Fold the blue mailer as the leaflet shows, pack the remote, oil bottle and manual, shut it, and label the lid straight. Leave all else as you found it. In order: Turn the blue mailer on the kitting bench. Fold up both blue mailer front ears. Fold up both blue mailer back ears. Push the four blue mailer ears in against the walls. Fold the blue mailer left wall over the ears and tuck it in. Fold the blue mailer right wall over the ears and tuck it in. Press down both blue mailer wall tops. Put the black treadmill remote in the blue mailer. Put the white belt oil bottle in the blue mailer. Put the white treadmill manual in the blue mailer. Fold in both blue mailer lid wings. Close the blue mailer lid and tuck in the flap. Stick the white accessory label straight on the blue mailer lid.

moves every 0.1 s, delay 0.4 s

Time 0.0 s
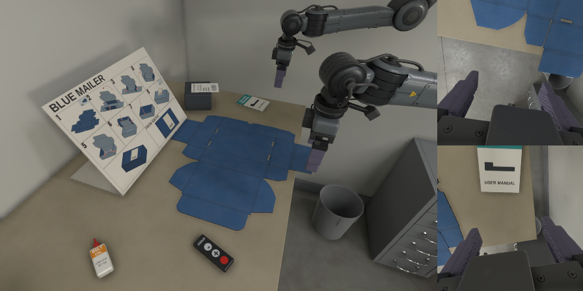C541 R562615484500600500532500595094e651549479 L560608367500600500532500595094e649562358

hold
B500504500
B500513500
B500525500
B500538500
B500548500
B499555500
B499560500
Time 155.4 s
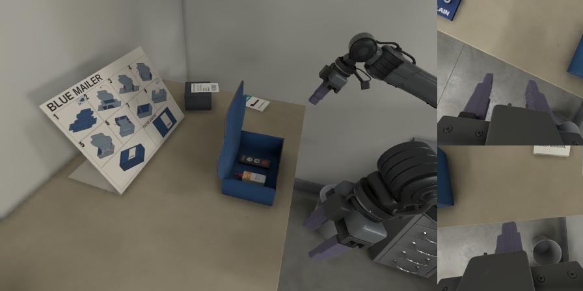C541 R579615446463592510527500596000e673597409 L546613312461592503506500600051e641594274

R469513536497506491540
R470513535497506492538
R470513534497506492500
R470513534496506492500
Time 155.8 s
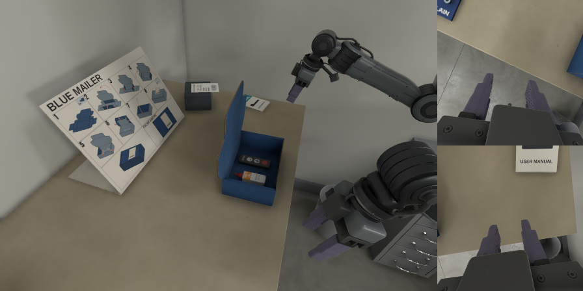C541 R565621462477597507536502593049e652595422 L546613313461592503506500600051e641594274

R470512534497506492500
R473512532497506493500
R483508520498504495500
R494503507
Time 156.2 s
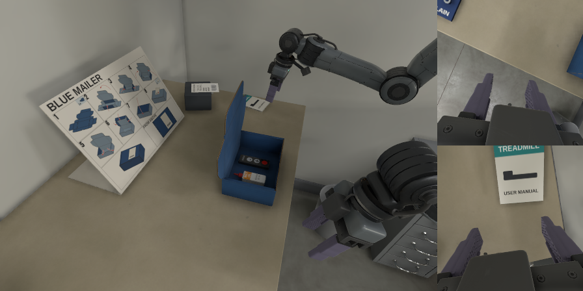C541 R551627478491600503545501589094e632585435 L546613313461592503506500600051e641594274

hold
hold
R496512502
R493524504
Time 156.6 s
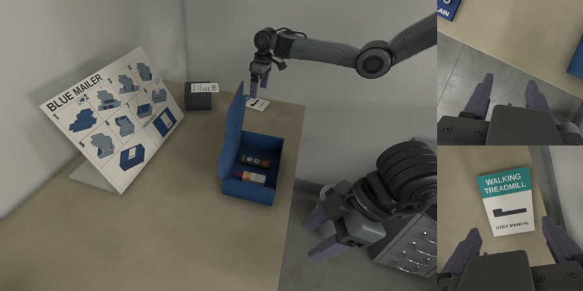C541 R541630489501600499551500586094e619573444 L546613313461592503506500600051e641594274

R494525504
R496521503
R498517501
R499514500
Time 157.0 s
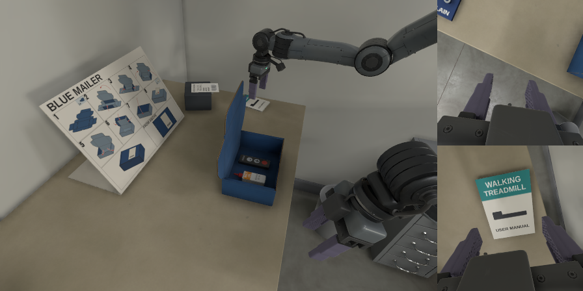C541 R540634490501600500551500586094e618571445 L546613313461592503506500600051e641594274

R500508500
hold
hold
hold
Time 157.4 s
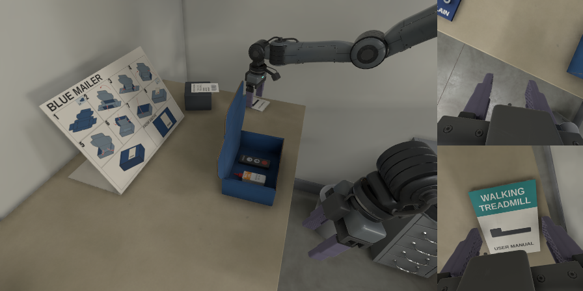C541 R539643491501600500551500586094e615567447 L546613313461592503506500600051e641594274

hold
hold
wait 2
R499499500
hold
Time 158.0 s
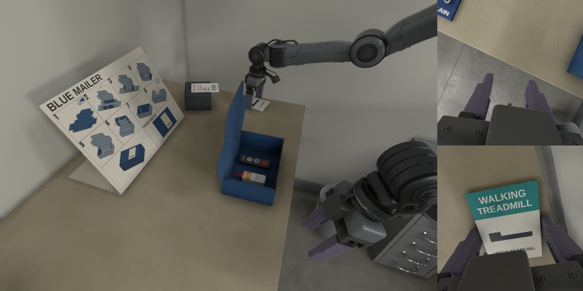C541 R539645491500600500551500586094e615567447 L546613313461592503506500600051e641594274

R500500500
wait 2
Re498500496
hold
Re495497495
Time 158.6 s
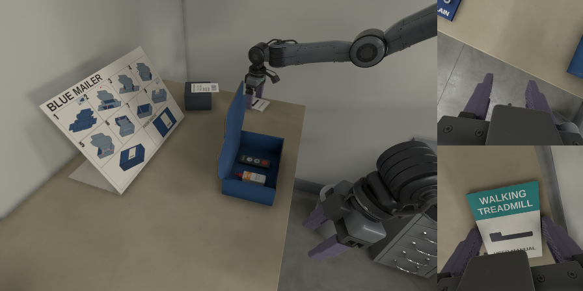C541 R539645491500600500551500586094e615567447 L546613313461592503506500600051e641594274

R500500501500500500497
Re496496498
R500501500
hold
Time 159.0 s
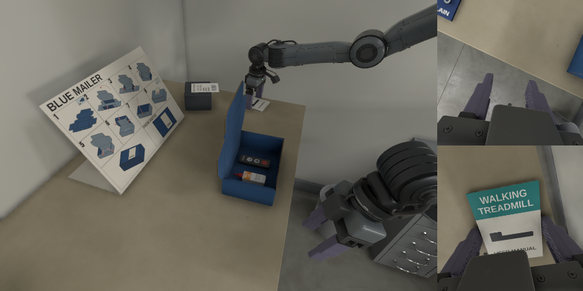C541 R539645491500600500551500586094e613567445 L546613313461592503506500600051e641594274

R500500500501500500497
hold
R500500500500500500497
hold
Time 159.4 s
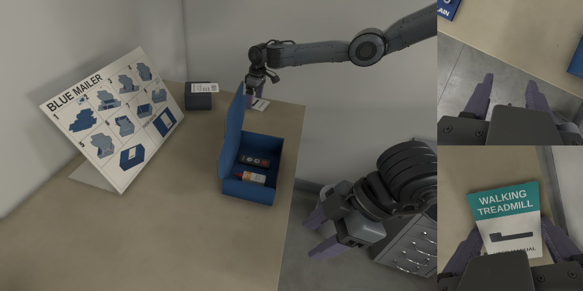C541 R539645491500600500551500586090e612566445 L546613313461592503506500600051e641594274

R501496500
R503483499
R504473497500498500500
R505471491500494500500
R506475486500490500500
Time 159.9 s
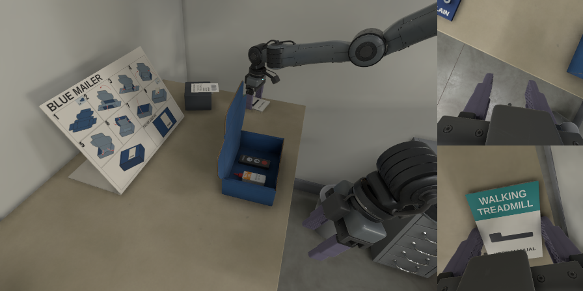C541 R539644491500600500551500586089e613566444 L546613313461592503506500600051e641594274

R506483481500485500500
R506490479500482500500
R505493478501481500500
R505494478501482500500
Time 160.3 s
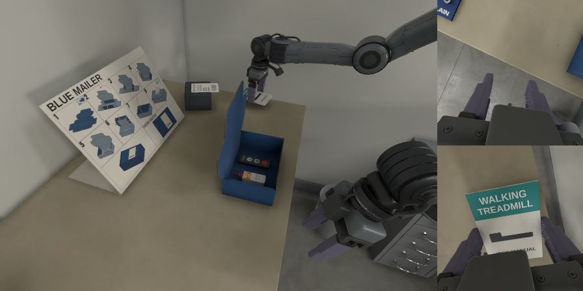C541 R541632487500600500543500590089e619574442 L546613313461592503506500600051e641594274

R505495478500482500500
R505495478500481500500
R504494478500481501500
R505494478500482501500
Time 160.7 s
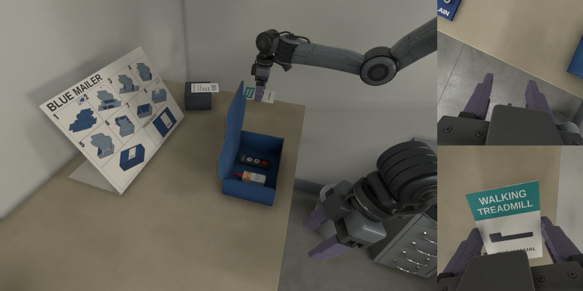C541 R543629479499600501520499598089e625580438 L546613313461592503506500600051e641594274

R505494478501482500500
R505494478501482500500
R504495478500482500500
R504495478500482500500
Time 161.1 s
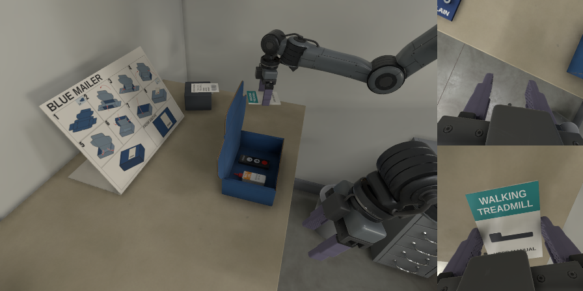C541 R546626469498600501491498600089e630584433 L546613313461592503506500600051e641594274

R505494478500481500500
R505494478500481501500
R505494477501482500500
R504494477501482500500
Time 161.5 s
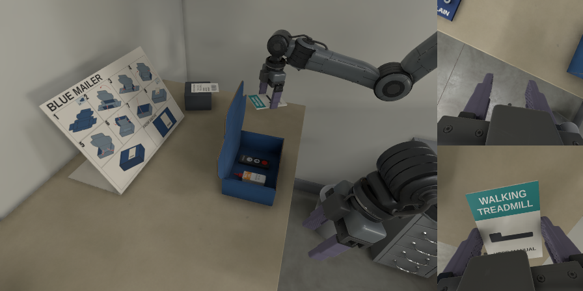C541 R548624459497600502463497593089e634587428 L546613313461592503506500600051e641594274

R502495475500482500500
R500496470500482500500
R495497463500482500500
R490499457500484499500
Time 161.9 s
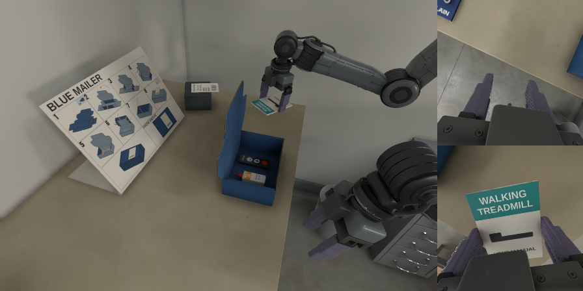C541 R550621449496600502438496579089e637589423 L546613313461592503506500600051e641594274

R484501453500487499500
R481502451500489499500
R480503450500491499500
R480503450499491499500
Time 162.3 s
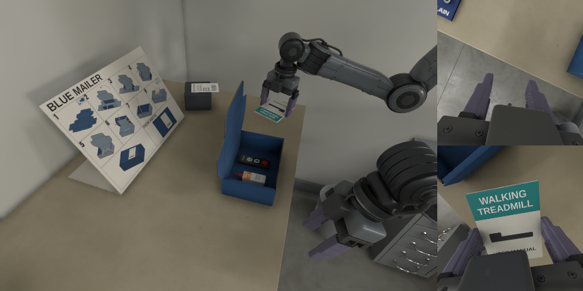C541 R549619434495600501419496558089e636590417 L546613313461592503506500600051e641594274

R480503451499490498500
R479503450500490498500
R480503451500491499500
R483502457499492500500
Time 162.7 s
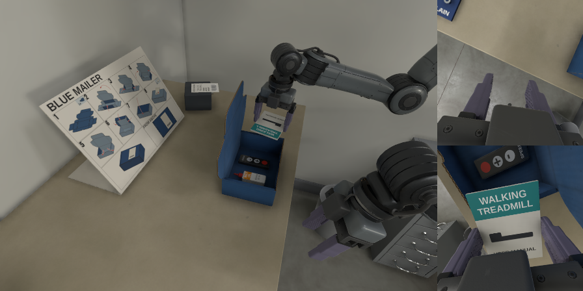C541 R540621409498600501410498543089e629586411 L546613313461592503506500600051e641594274

R491501477499495500500
R497500494
R501500501500500500500
hold
